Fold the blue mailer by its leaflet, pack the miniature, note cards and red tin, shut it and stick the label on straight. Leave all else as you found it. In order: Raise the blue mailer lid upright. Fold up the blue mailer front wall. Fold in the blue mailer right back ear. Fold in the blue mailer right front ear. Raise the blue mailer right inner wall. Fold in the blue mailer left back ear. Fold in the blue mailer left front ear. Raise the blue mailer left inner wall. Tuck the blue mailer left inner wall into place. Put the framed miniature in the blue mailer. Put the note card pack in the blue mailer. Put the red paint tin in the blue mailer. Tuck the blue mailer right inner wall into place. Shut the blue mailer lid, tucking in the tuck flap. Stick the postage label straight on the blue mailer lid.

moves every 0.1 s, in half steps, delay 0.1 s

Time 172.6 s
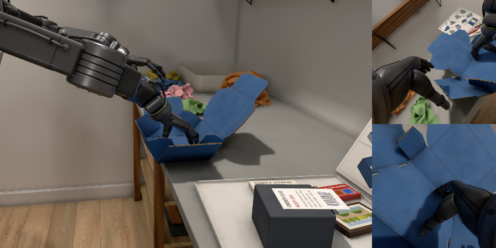C516 R496595511504600501593496536081t509488603i518588605m503591604r489590602l477588586e456528432 L470558561542591493410543513080t512511603i518411604m503410605r490410602l477413586e367521606

R514518501 L518500504 B493500500
R509518500 L513500502 B496500500
B498500500
hold
hold
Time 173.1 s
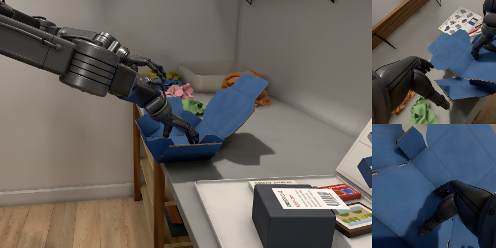C516 R496595512504600501593496536081t510487602i518587605m503590604r489590602l477588586e454528433 L470558561542590494410543513080t512511603i518411604m503410605r490410602l477413586e367522605

R500500500500500500500 L504500498501502502500t500499501i500501501m500502501r500502500l500501501
L518502491509518516500t500494501i500511501m500507500r500507500l500505503
L536502483516534530500t500489501i500517501m500513500r500512500l500509504
L547500477521546539500t500485501i500514500m500512500r500513500l500509504
R498502496t502503501 L548498474520550541500t500487500i500511500m500512500r500513500l500509503
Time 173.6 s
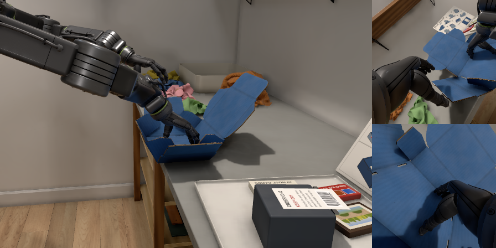C516 R496595512504600501593496536081t511487602i518587605m504589605r489590602l477588586e454527433 L474559560531595494409531527068t513503604i518424605m503420605r490419602l477420590e377517604

L548498472520552541500t500488500i500511500m500512500r500513500l500509501
R498502496 L547498470520552541500t500488500i500506500m500512500r500512500
L549500469522552540500t500494500i500505500m500505500r500505500l500505500
L547504470525552539500t500496500i500503500m500505500r500504500l500505500
L544512467531552524500t500501500i499500500m501500500
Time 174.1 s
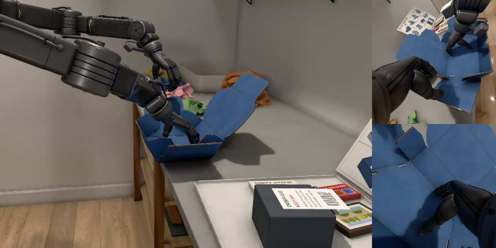C516 R496595512504600501593496536081t511488602i518587605m504590605r489590602l477588586e454527433 L485560555498600505423495563038t513486604i518436605m503435605r490435602l477431592e402512591

L541522467534554509500t501492499i500504500m500503500l500503500
L540528469537556496500t500499500i500501500m500501500
L538534470539558493500t500494500i500503500m500502500
Rm499500500 L539534472541558492500t500502500i500499500
L538536473537554493500t500501500
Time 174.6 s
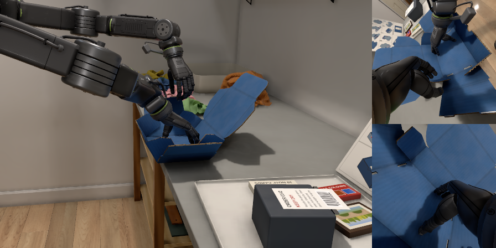C516 R496595512504600501593496536081t511488602i518587605m504590605r489590602l477588586e454527433 L495566549501594533456471585031t513482604i518439605m503438605r490437602l477435592e417511575

L525546480527538495500
L510560490m500499500
L501568497
L496568502
L496560500
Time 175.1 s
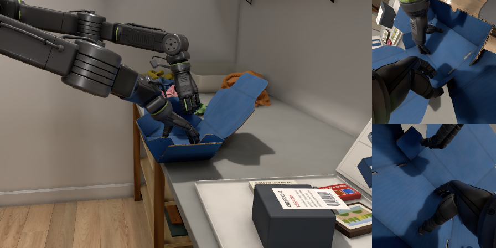C516 R496595512504600501593496536081t512488602i518587605m503590605r489590602l477588586e454527432 L499577546511589545474459587033t513484604i518438605m503437605r490437602l477435592e420517566

L497546499
L497526499
hold
L497502499
hold
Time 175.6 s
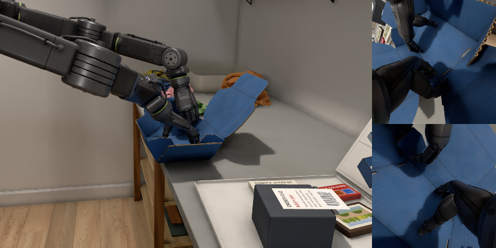C516 R496595512504600501593496536081t512488602i518587605m503590605r489590602l477588586e454527432 L499585546511589545474459587034t513484604i518437605m503437605r490437602l477435592e420521565

hold
hold
Rm500499500
L497498499
L496496500
Rt501504502
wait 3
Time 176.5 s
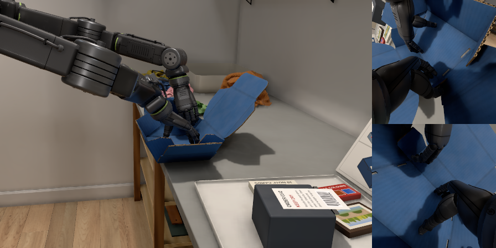C516 R496595512504600501593496536081t512488603i518587605m503590605r489590602l477588586e454527433 L499585546511589545474459587034t513484604i518437605m503437605r490437602l477435592e420520565

Rt501503501 Lt501488500i500506501m500489500r500487500l503499501
Lt502480498i501513497m500486502r500487501l502489498
Rt501502501 Lt503478496i501513497m500486501r500487500l501488498
Lt503478494i500513496m500486500r500489500l500488497
Lt503484495i499512495m500487499r500491500l499493498
Lt503479491i499512495m500490499r500493500l499494498
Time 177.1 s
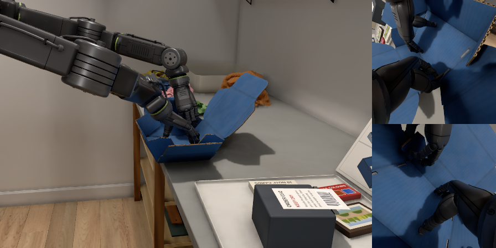C516 R496595512504600501593496536081t512488603i518587605m503590605r489590602l477588586e454527433 L499585546511589545474459587016t515463602i519450603m503418606r490419603l478422590e420520565

Lt503476487r500494500
Lt502476487r500494500l500497499
Lt502478488i498514494l500497499
hold
Lt501480488i498516493l499497498
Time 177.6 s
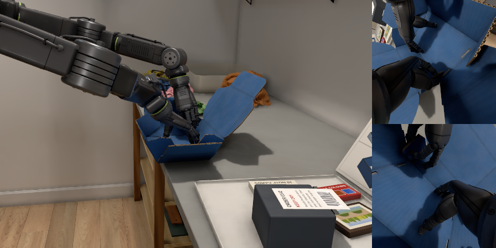C516 R496595512504600501593496536081t512488603i518587605m503589605r489590602l477588586e454527433 L499585546512589545474459588017t516459602i519447604m503411605r490410603l477415587e420520565

hold
hold
L493506492e501494497
L489510483e501500497
L486512478e499502498
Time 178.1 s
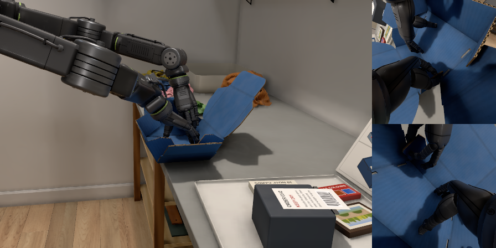C516 R496595512504600501593496536081t512488603i518587605m503589605r489590602l477588586e454527433 L499585546512589545474459587017t517459602i520447603m503411605r490410603l477415588e420520566

L484514475
L485516481
L487518484
L487520489
L487520489
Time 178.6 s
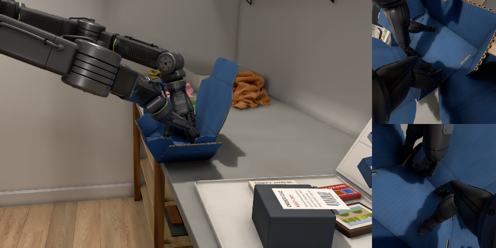C516 R496595512504600501593496536081t511488602i518587605m503589605r489590602l477588586e454527433 L496589542512589545473459587017t518459602i519447604m503411605r490410603l477415587e419521566

L489518492
L493518495m501498500l499497498
Lm502495500
Lm504494500
Rt502502501i500502499m500501500 Lm506493500
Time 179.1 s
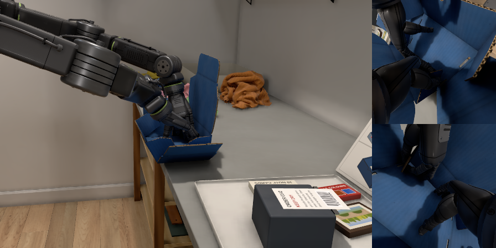C516 R496595511504600501593496536081t511488602i518587605m503589605r489590602l477588586e454527433 L496590541513589544473461588016t518459602i519448603m502414605r490410603l477415587e419522566

Lm507492499
Lm508491499l499496498
R499498498t503501500i500505498m500503499r500502499l500502499
R497480499t503495497i500510495m500507496r500506497l500503498 L493516499499502503500
R496458497t503494496m500506497l500503498 L494518501494502501500
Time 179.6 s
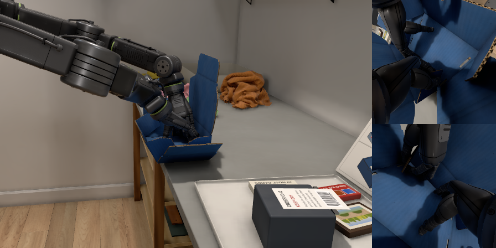C516 R496594511504600501593496536081t513487602i517588604m503592604r489592601l476590585e454527432 L496590541513589543472462588016t519459602i519448603m503414605r490410603l477412586e419523567

R496442497t502494497l500503498
R494434497t499499499m500501500l500503498
R489418488t497501500e513454477 L495516498
R486402474499496503500t498501500
R489412438498490505500t501500500
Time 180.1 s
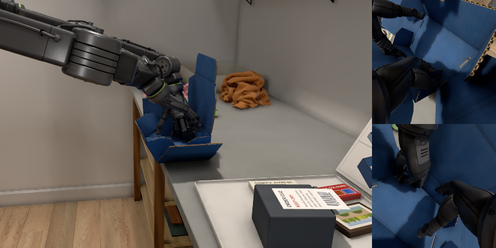C516 R494577509504600501593496537081t512484600i517593603m503596602r489596599l476593582e457519427 L496591541515591540472465589016t519459602i519448603m504414605r490410603l477411585e418523568

R497432402496482509500
R503450376496478509500t501500500e482456378 L495516498
R506456367497478511500t499500500e470456373
R506460367499478514500
R507466369503476519500
